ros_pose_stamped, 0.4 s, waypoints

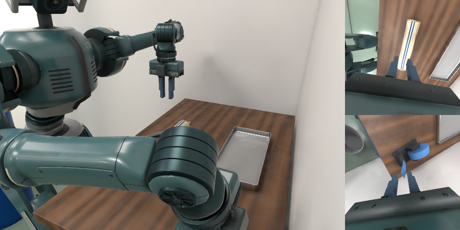R 650 -249 135, 13 45 -88, 8 88 46, 26. L 312 217 177, 1 0 -100, 100 0 1, 23. Base. Camera 702 -530 460, -41 82 -39, 90 44 0
right_pose: {position: {x: 0.6498, y: -0.2492, z: 0.1355}, orientation: {x: 0.054, y: 0.969, z: 0.235, w: 0.054}}
right_gripper: {position: 0.0256}
left_pose: {position: {x: 0.3125, y: 0.2172, z: 0.1768}, orientation: {x: 0.707, y: 0.707, z: 0.002, w: 0.003}}
left_gripper: {position: 0.0226}
base: {forward: 0.0000, left: 0.0000, turn_left: 0.000}

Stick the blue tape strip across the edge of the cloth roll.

right_pose: {position: {x: 0.6516, y: -0.2424, z: 0.1275}, orientation: {x: 0.053, y: 0.969, z: 0.235, w: 0.055}}
left_pose: {position: {x: 0.3122, y: 0.2173, z: 0.1771}, orientation: {x: 0.707, y: 0.707, z: 0.002, w: 0.003}}
base: {forward: 0.0000, left: -0.0001, turn_left: 0.000}
